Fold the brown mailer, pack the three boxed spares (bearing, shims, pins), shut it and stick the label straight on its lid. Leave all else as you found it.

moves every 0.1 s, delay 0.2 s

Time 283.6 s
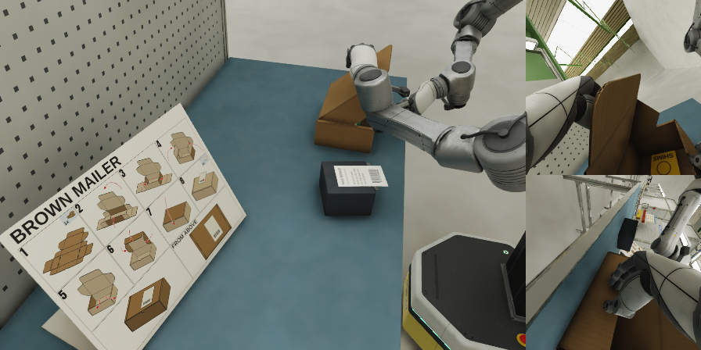C539 R590656516416543534462499408029t515527634i524573635m507573635r489575631e678614598 L566622518499567574500574433009t516462635i525437636m507436635r489436631e605599389

R500499501
Rm500500501
hold
L505502498499500500500t500501500
L511509496496501500500
Rm499501500 L516514494494501501500t500502501
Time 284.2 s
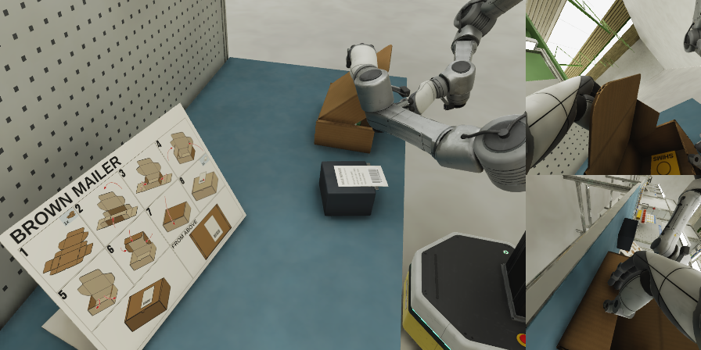C539 R590656516416543534462499407030t515527634i524573635m507574635r489575631e678614599 L566622518499567574500574433008t517461634i525437636m507436635r489436631e605599389

L517516494494501501500
L517518495493502501500
Rm500500501 L516518496493502501500t499504501
R506497507 L511514497494502501500
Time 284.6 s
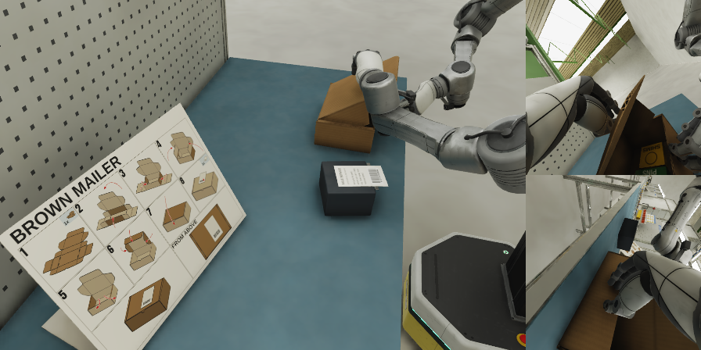C539 R590656517416543534462499407030t515527634i524573635m506574635r489575631e678614599 L571627516499572570499570428007t517460634i525437636m507436635r489436631e606597387

R516495519
R524493532 L503501500t499504501
R525490539m500500499e527479531 Lt499505501
R522489542e526474532
